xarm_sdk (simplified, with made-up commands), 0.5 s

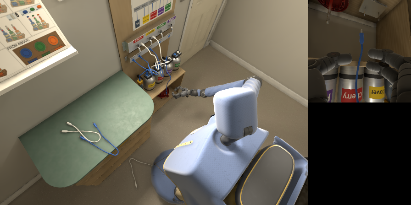R 626 -544 495, 79 29 -54, -35 94 -1, 30, tips 0 -27 158, 15 26 160, -15 25 160. Base. Camera 151 317 1950, 32 -36 -88, -69 -72 5
arm.set_servo_cartesian([625.7, -544.0, 494.8, -179.2, 57.2, -158.7])
arm.set_gripper_position(170)
arm.move_thumb(0.0, -27.2, 158.2)
arm.move_index(15.2, 26.0, 160.1)
arm.move_middle(-15.2, 25.5, 160.4)
base.move(0.0, 0.0, 0.0)

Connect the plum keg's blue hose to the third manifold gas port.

arm.set_servo_cartesian([638.3, -536.0, 473.9, -176.1, 54.4, -156.1])
arm.move_thumb(0.0, -27.1, 158.4)
arm.move_index(15.2, 26.0, 160.2)
arm.move_middle(-15.2, 25.5, 160.2)
